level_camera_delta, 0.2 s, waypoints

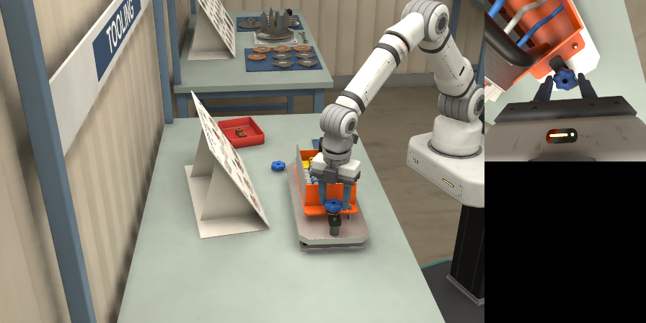R 209 779 1232, 0 100 0, 87 0 -49, 50. Camera 905, -1 47 88, 100 3 0

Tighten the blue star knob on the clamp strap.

R500500500500436500500
